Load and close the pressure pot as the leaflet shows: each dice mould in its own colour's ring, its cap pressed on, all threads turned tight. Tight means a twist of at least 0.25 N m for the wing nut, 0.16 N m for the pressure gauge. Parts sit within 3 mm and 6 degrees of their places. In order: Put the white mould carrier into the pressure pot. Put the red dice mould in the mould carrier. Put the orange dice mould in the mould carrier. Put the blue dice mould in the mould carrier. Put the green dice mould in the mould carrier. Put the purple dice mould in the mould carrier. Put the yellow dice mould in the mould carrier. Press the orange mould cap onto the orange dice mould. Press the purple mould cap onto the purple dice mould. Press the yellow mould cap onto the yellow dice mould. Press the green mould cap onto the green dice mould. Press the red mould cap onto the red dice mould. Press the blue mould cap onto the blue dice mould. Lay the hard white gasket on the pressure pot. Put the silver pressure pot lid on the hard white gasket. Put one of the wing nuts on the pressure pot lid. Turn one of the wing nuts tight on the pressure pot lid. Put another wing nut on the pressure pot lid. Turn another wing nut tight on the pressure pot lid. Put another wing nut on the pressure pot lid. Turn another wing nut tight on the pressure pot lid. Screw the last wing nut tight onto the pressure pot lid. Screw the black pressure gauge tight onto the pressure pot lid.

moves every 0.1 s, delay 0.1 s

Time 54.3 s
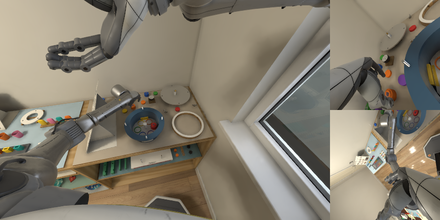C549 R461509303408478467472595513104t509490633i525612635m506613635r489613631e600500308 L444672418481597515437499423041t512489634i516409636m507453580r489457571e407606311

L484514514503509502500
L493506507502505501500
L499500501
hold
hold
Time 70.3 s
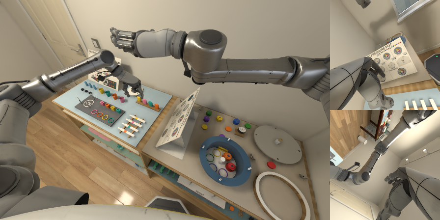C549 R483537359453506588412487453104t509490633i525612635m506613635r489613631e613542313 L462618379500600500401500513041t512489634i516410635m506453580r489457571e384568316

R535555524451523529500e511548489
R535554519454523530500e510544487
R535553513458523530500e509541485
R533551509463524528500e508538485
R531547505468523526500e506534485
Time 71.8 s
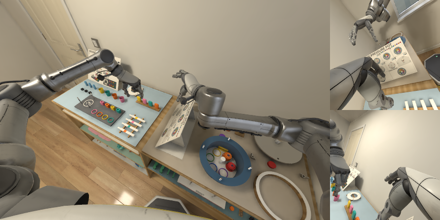C549 R519595371460578549495445583104t509490633i525612635m506613635r489613631e623585296 L461617379500600500401500513041t512489634i516410635m506453580r489457571e384567316

hold
Rm500499500
Ri497500500m499484499r500491501
R501499498i494500500m498457486r499460495
Ri493500500m500443462r500435467
Ri495500500m502457450r500447446
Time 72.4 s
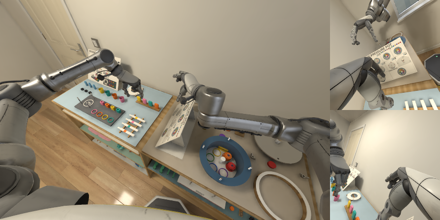C549 R519595371460578549495445583089t509490633i520612635m505578626r488582629e623585296 L461617379500600500401500513041t512489634i516410635m506453580r489457571e384567316

Rm502481463r502476454
Rr501496477
Rr501499493
Rm500500499r500501495
R503500499t501504501i500494501
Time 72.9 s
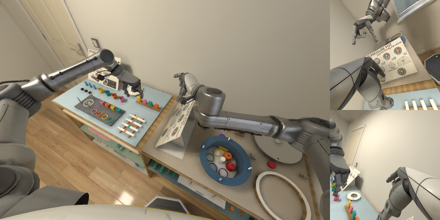C549 R519595371460578549495445583073t509490633i517612634m507547581r489543574e623585296 L461617379500600500401500513041t512489634i516410635m506453580r489457571e384567316

R512507500498502499500t501507501i499490501
R524514502497504498500t502510501i500489501
R535521504496505498500t502510500i500490500
R541525504494506497500t502509500i500490500e519496483
R543528505494507497500t502509500i500490500e519494483
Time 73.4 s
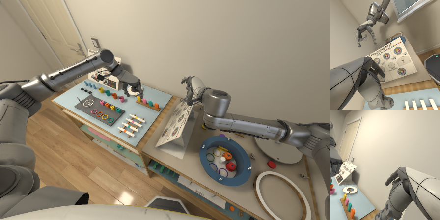C549 R533604373466582546500451587051t511504634i516595635m507547581r489544572e630585289 L461617379500600500401500513041t512489634i516409635m506453580r489457571e384567316

R543528505494507497500t502509500i500496500
R543528505494507497500t501503500i500496500
R542527505494506496500t501502500i500498500
R543528505494506496500t500499500e511494488
R543527505494507496500t500510499i500490499m500500498r500500498e510494490
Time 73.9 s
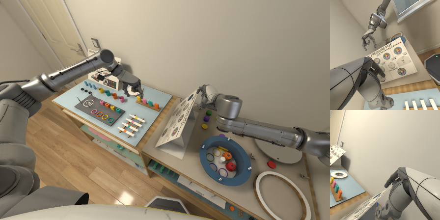C549 R554619376476588540507460591041t512511634i516588636m507547581r489544572e637584282 L461617379500600500401500513041t512489634i516410635m506453580r489457571e384567316

R543527505494507497500t500499500i499500500m500500499r500499500e508496491
R542528506494507497500t500501500i500503500e506497493
R543527506494507496500t500498500i500505500m500500501r500500501
R542527505494507497500
R542528505494507497500
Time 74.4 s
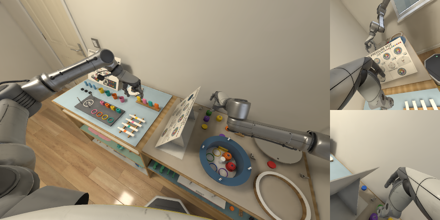C549 R578635379486594532517470594038t513514634i516588635m507547580r489543572e642581276 L461617379500600500401500513041t512489634i516410635m506453580r489457571e384567316

R543528506493507498500
R543527506493507498500e500497502
R543527505494507498500e499497504
R542527506494507498500
R542528506493506498500
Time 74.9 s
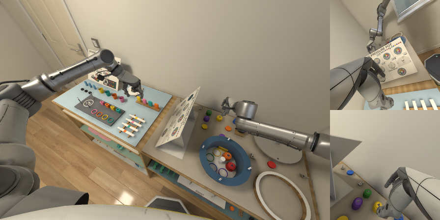C549 R604653383493598520529483594038t513514634i516588635m507547580r489544572e642581274 L461617379500600500401500513041t512489634i516409635m506453580r489457571e384567316

R542527506493506498500
R542526505494507498500
R542527505494507498500
R542527506494507498500e486505517
R542526507494507498500
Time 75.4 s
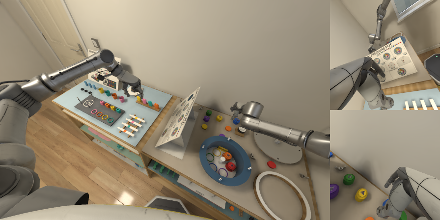C549 R625668386497600509539493592038t513514634i516588635m507547580r489544572e640583278 L461617379500600500401500513041t512489634i516410635m506453580r489457571e384567316

R539525506494506498500
R530520504495505498500
R521513502497504498500
R510505501
hold
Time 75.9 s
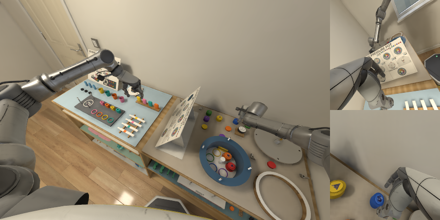C549 R642679388499600500547501588038t513514634i516588635m507547580r489544572e632586286 L461617379500600500401500513041t512489634i516409635m506453580r489457571e384567316

hold
hold
hold
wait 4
R499498498
R499498497
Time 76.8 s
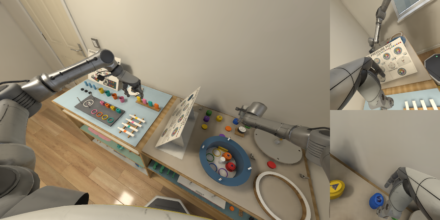C549 R642679388500600500547500588038t513514634i516588635m507547580r489544572e631587286 L461617379500600500401500513041t512489634i516410635m506453580r489457571e384567316

R499498497
hold
hold
R499508498t500502500i500498500
R498518498t501505500i500495500
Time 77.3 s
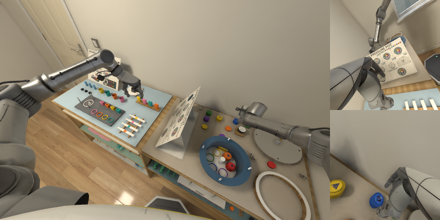C549 R642679388500600500547500588038t513514634i516588635m507547580r489544572e632587286 L461617379500600500401500513041t512489634i516410635m506453580r489457571e384567316

R498520498t501508500i500492500
R499516498t501509500i500490500
R499509498t501508500i500489500
Rt501508500i500495500
Rt499499500i500499500
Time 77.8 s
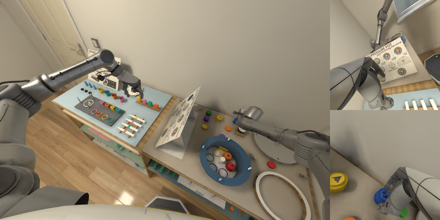C549 R642688388500600500547500588024t514523634i516577635m507547580r489544572e626593287 L461617379500600500401500513041t512489634i516409635m506453580r489457571e384567316

Rt500504499i501494499m500500498r500500498
Rt500508498i501488497m500500496r500500497
Rt500510498i501488497r500500497
Rt501513497i502486497m500500497r500500497
Rt501513498m500500497r500500497
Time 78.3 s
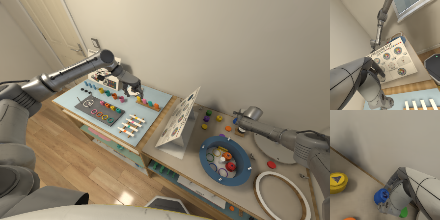C549 R642688388500600500547500588022t514523634i516575635m507547576r489544568e626593287 L461617379500600500401500513041t512489634i516409635m506453580r489457571e384567316

R499496498t501513498m500500497r500500497
R498485496t501513498m500500497r500501497e508489500
R495473492500499500500t501513497i501488497m500500497r500501497e519479494
R487467481500495500500t501513497m500500497r500501497
R477468468500491500500t501513497m500500497r500501497
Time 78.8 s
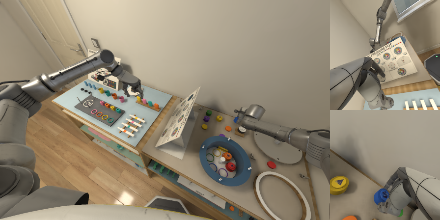C549 R640680386500600500546500589022t514524634i517575635m507547571r489545563e631588285 L461617379500600500401500513041t512489634i516410635m506453580r489457571e384567315

R471472461499489500500t501513498m500501497
R469475459499488501500t501513498r500501498
R468477459499487501500t501513498m500501499r500501499e521479476
R468478459499488501500t501513497e518478478
R468478459499488501500t501513497
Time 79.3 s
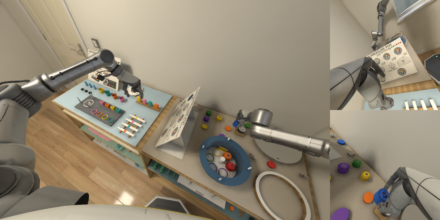C549 R624666366501600501526499596022t514523634i517575635m507548568r489546560e647576268 L461617379500600500401500513041t512489634i516409635m506453580r489457571e384567316

R469478459499488501500t501513497
R468478458499488501500t501513498
R468479458499487501500t501513498
R468484458498487501500t501513498e508483485
R467491457498487501500t501513497e506488487
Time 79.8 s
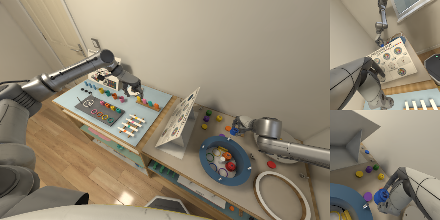C549 R607654344501600501504499600022t514523634i517575635m507549568r489546560e655567255 L461617379500600500401500513041t512489634i516409635m506453580r489457571e384567316

R466499457499487501500e503500487
R466507456499487501500e502508486
R466510455499487501500e500510489
R466511455500487500500e499512491
R466510456500487500500
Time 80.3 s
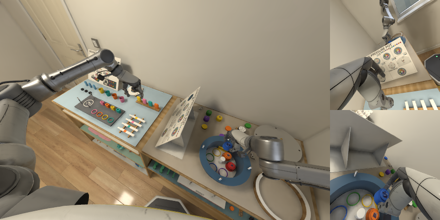C549 R589656321500600500480500598022t514524634i517575635m507549568r489546560e657567247 L461617379500600500401500513041t512489634i516409635m506453580r489457571e384568316

R468510458499488501500
R474508467499490501500
R481506476499493501500
R490503487
R497500495500499500500
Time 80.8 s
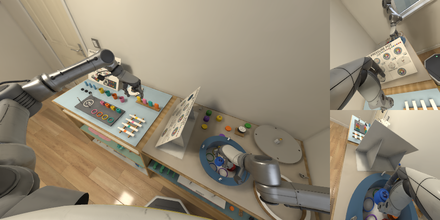C549 R575661304500600500463500593022t514524634i517575635m507549568r489546560e656574242 L461617379500600500401500513041t512489634i516409635m506453580r489457571e384568317

hold
hold
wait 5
R500500500
hold
hold
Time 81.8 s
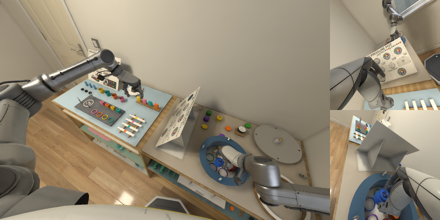C549 R575661303500600500463500593022t514524634i517575635m507549568r489546560e656575242 L461617379500600500401500513041t512489634i516410635m506453580r489457571e384568316

hold
R499511500
R499524501
R500535501e492523503
R500540500e490526502
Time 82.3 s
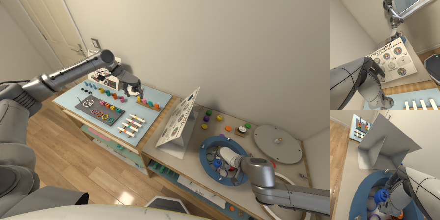C549 R575670304500600500463500593022t514524634i517575635m507549568r489546560e654581243 L461617379500600500401500513041t512489634i516409635m506453580r489457571e384568317

R500536499
R500526499
R500517498
R500510498
R500505499
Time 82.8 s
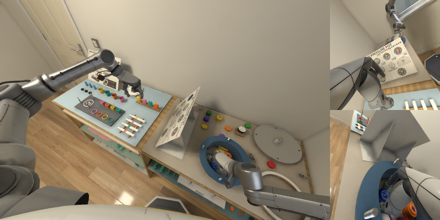C549 R575684304500600500463500593022t514524634i517575635m507549568r489546560e650590241 L461617379500600500401500513041t512489634i516409635m506453580r489457571e384568316

hold
hold
Rt501509499i500491499
Rt500503500i500497500
Rt500499500i501500500
Ri501501500
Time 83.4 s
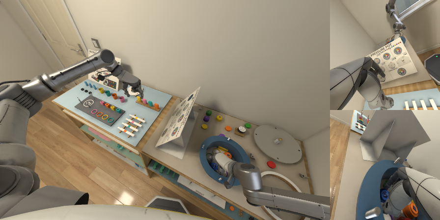C549 R575684304500600500463500593024t514522634i517576635m507549568r489546560e650591241 L461617379500600500401500513041t512489634i516410635m506453580r489457571e384568317

hold
Rt500500499i500501500
Rt500498500i500503500
Rt499495500i499506500m500499504r500499503
Rm500499506r500499506
Rt500499500m500500506r500499506
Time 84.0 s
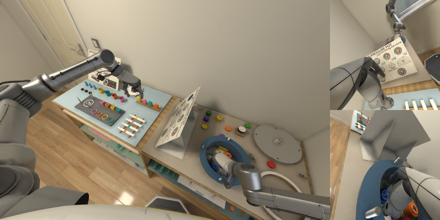C549 R575685304500600500463500593030t513518634i516581636m507548570r489546562e650591241 L461617379500600500401500513041t512489634i516409635m506453580r489457571e384568316

Rm500500507r500499506
Ri500501500m500500506r500499505
Rm500499504r500499504
hold
Rm500500501
R499497499t500498500i500502500
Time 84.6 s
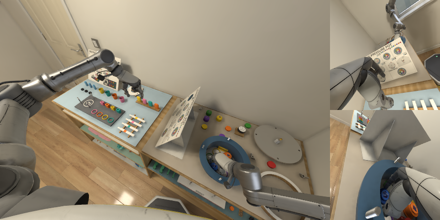C549 R575685304500600500463500593031t513518634i516584635m507547580r489544571e650591241 L461617379500600500401500513041t512489634i516410635m506453580r489457571e384568316

R499485499t499495500i500506500
R500471501t499493500i500507500
R502462510500502500500e509473514
R504459522500504500500
R506466536499506500500
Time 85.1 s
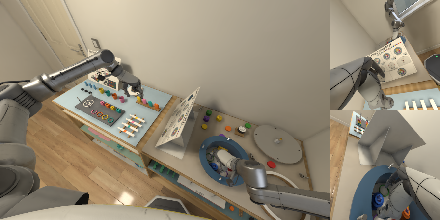C549 R575674306500600500464500593041t512512634i516590635m507547580r489544571e653584243 L461617379500600500401500513041t512489634i516409635m506453580r489457571e384568317

R508476546499507500500
R509487552500508500500
R510496553501509500500e490501532
R509500553501510500500e487504534
R509499553501510500500e486503533
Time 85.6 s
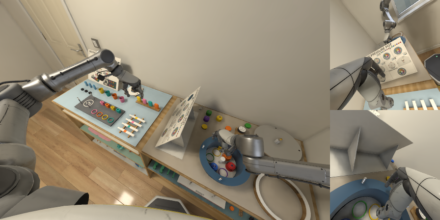C549 R580663331499600499477501597042t512511634i516591635m507547580r489544571e651577258 L461617379500600500401500513041t512489634i516409635m506453580r489457571e384567316

R510498554501509499500
R510500554501509499500
R509506553501509500500
R509512552501509499500e476512533
R510514551501509499500
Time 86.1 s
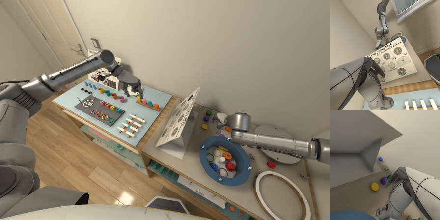C549 R585665361499600499495501600042t512511634i516591635m507547580r489544571e643580275 L461617379500600500401500513041t512489634i516410635m506453580r489457571e384568316

R510514551501509499500
R509515551501509499500
R509515551501509499500e461513533
R509515551501509499500e455513535
R509515549502509499500e450514533
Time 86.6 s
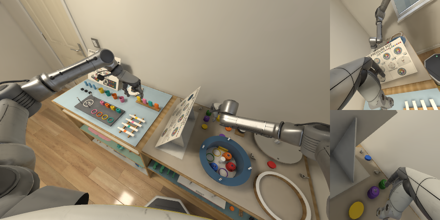C549 R590673390499600498511502599042t512511634i516591635m507547580r489544571e626586292 L461617379500600500401500513041t512489634i516410635m506453580r489457571e384567316

R508512539502507499500
R506507527502505499500
R503504512
R501501502
hold
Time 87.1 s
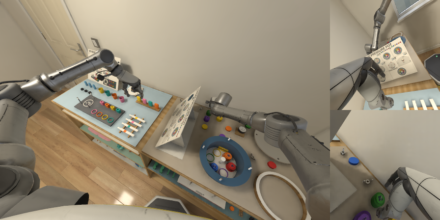C549 R594678408499600499522501598042t512511634i516591635m507547580r489544571e607590304 L461617379500600500401500513041t512489634i516410635m506453580r489457571e384567315

hold
hold
hold
hold
hold
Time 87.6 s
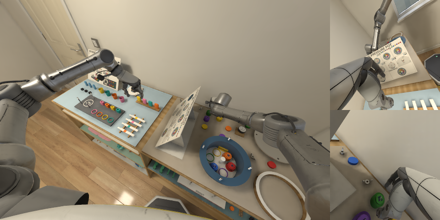C549 R594679409500600500522500597042t512511634i516591635m507547580r489544571e607590304 L461617379500600500401500513041t512489634i516410635m506453580r489457571e384567316

hold
hold
hold
R501498497
hold
hold
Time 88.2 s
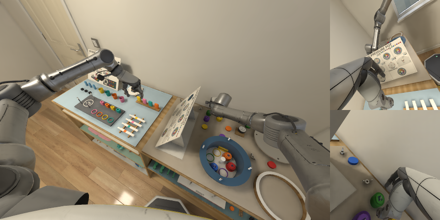C549 R594679408500600500522500597042t512511634i516591635m507547580r489544571e607590304 L461617379500600500401500513041t512489634i516410635m506453580r489457571e384567316

hold
R501508498t500504500i500497500
R502518499t501507500i500493500
R501520499t501510501i500490500
R500516499500500499500t501509501i500490500
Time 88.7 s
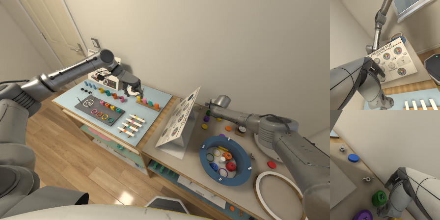C549 R594684409499600500522500598035t513516634i516586635m507547580r489544571e604593304 L461617379500600500401500513041t512489634i516410635m506453580r489457571e384567316

R500509497t501507500i500490500
R500502497t500498500i500494500
Rt499494500i500494500
Rt500503499i500496499
Rt501510498i501491498m500500497r500500497
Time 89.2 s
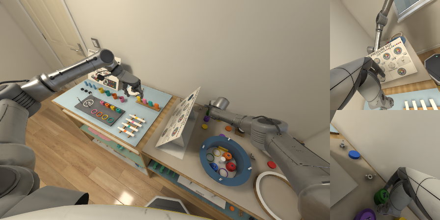C549 R594688409500600500522500597027t513518634i516575636m507547580r489544571e598596305 L461617379500600500401500513041t512489634i516410635m506453580r489457571e384567316

R500498497t501515498i502489497
Rt501513498m500500496r500500497
Rt501513498i502487497m500500497r500500497
Rt501513498i501487497m500500497r500500497
Rt501513498m500500497r500500497
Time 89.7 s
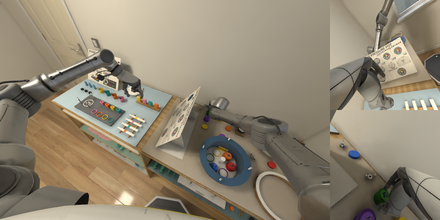C549 R594688409500600500522500597023t514522634i517573635m507547575r489544567e599596305 L461617379500600500401500513041t512489634i516410635m506453580r489457571e384567316

Rt501513498m500500497r500501497
R500497497t501513498m500500497r500501497
Rt501513498m500500497r500501497
R500498497t501513498m500500497
Rt501513498m500501497r500501498
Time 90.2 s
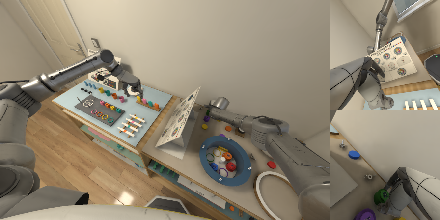C549 R594687409500600500522500597023t514521634i516573635m507547570r489545562e599596305 L461617379500600500401500513041t512489634i516409635m506453580r489457571e384567316

Rt501513498
R500492496t501513498r500501499
R500479496t501513498
R498473486500502500500t501513498
R494475469500504501500t501513498e541485484
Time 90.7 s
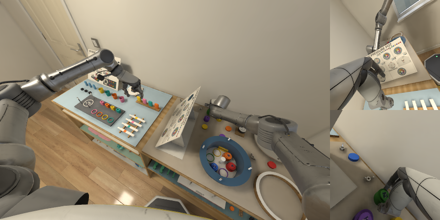C549 R594682408501600500523500597023t514522634i516573635m507548568r489546560e604594304 L461617379500600500401500513041t512489634i516409635m506453580r489457571e384567315

R492479456499505501500t501513498
R491481451499506501500t501513498
R489484450499506500500t501513498
R489485451499506500500t501513498
R489485451499506501500t501513498e521495481
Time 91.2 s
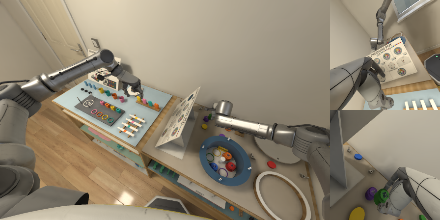C549 R588671382501600501534499594023t514522634i516573635m507548568r489546560e628589288 L461617379500600500401500513041t512489634i516409635m506453580r489457571e384567316

R489485450499506501500t501513498
R490485450498506500500t501513498
R490485450498506500500t501513498
R489485450499506500500t501513498e512498485
R489487451499506500500t500513498e510499486
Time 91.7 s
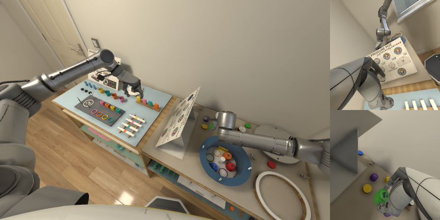C549 R583663358500600501544499590023t514522634i516573635m507548568r489546560e636588279 L461617379500600500401500513041t512489634i516410635m506453580r489457571e384567316

R489491450499506500500t500513498e507504485
R489497449498506500500t500513498e504510484
R489501449498506500500t500513497e501514484
R489502449499506500500t500513497e499515485
R490501455499506499500t500513498e498514488
